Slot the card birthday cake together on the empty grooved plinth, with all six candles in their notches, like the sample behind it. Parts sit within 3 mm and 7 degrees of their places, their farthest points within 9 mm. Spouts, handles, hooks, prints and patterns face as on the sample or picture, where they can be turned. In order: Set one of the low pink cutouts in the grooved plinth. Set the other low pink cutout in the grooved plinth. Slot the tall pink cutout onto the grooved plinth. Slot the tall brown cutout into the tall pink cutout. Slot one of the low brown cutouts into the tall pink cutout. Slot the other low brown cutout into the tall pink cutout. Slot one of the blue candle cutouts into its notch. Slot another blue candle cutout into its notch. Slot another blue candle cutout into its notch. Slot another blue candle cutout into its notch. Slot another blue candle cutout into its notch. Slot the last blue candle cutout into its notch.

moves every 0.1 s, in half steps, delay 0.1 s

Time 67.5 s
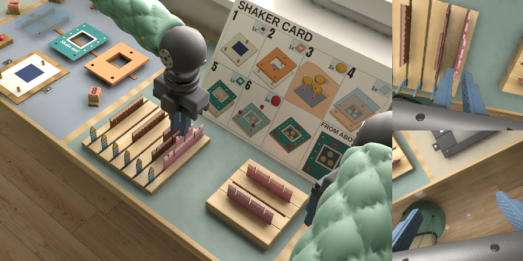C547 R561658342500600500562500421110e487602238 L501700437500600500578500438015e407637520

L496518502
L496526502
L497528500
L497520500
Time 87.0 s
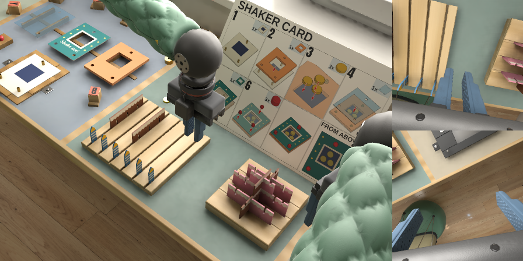C547 R560658342500600500562500421110e487602238 L507697432500600500578499437015e411632515

L418516565502500501500
L422524560
L431528552
L446526541
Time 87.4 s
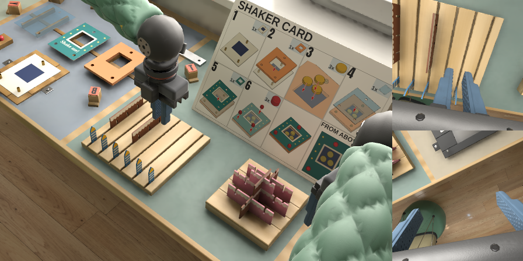C547 R560658342500600500562500421110e487602238 L491700445500600500578500437015e394634529

L459520531
L476510517e484504510
L489504507e499502502
L496498502500498500500
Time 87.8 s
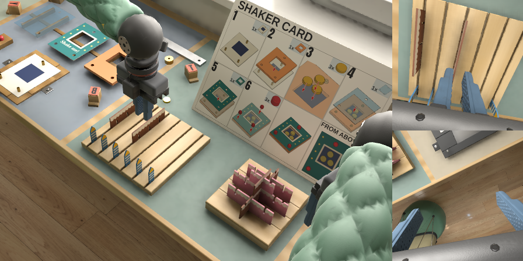C547 R561658342500600500562500421110e487602238 L480706453500600500578500437015e385637534

hold
hold
hold
hold
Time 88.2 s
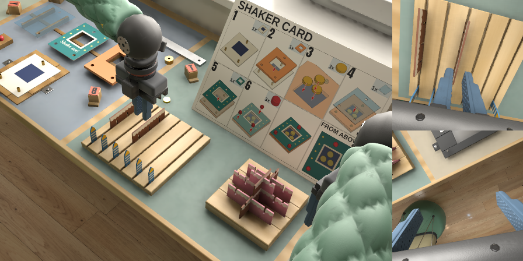C547 R561658342500600500562500421110e487602238 L480707453500600500578500438015e384636535

hold
L497506500
L497516500
L497530500
L499538502
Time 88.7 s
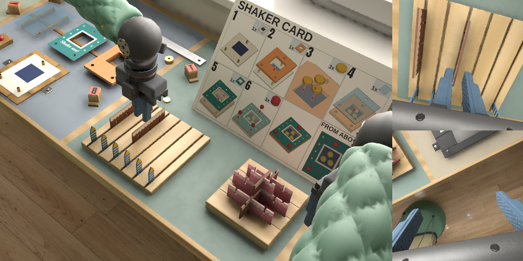C547 R561658342500600500562500421110e487602238 L480708453500600500578500438015e384638535

L499536502
L497528500
L497516500
L497506500
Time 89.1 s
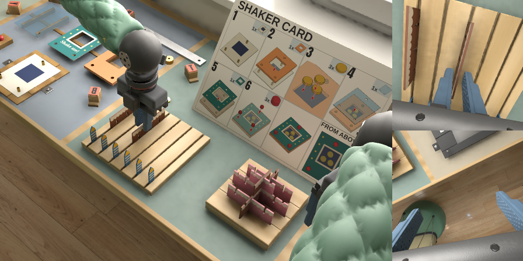C547 R561658342500600500562500421110e487602238 L480717454500600500578500438015e385642535

hold
hold
L497496500500500500485
hold
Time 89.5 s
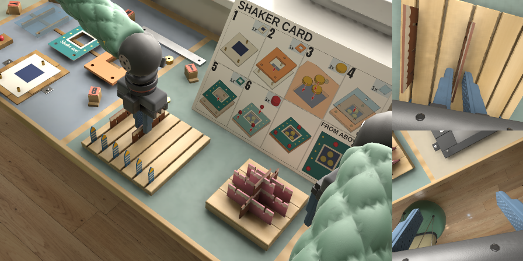C547 R561658342500600500562500421110e487602238 L480718454500600500578500438015e385643535

hold
hold
hold
hold
L497492500
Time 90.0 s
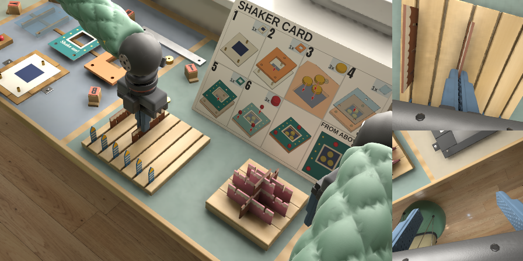C547 R561658342500600500562500421110e487602238 L480718454500600500578500438002e385643535

L497480500
L497456500
L498436499e504470493
L500422497e502460491
